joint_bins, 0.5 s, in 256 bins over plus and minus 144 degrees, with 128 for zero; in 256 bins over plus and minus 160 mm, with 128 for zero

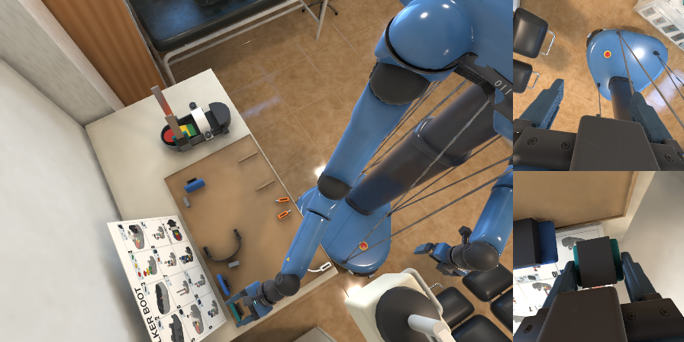R joints -11 17 67 -42 -42 -126, 695 -192 84, 76 -30 -57, 36 93 0, 62. L joints 0 -46 140 0 -95 0, 165 216 104, 0 0 -100, 0 -100 0, 94. Torso joints 755. Base. Camera 563 -199 1121, -26 -22 -94, -63 78 -1

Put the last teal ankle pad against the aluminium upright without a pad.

128 125 134 130 126 125 143 128 128 128 128 128 128 255 128 128 128 128
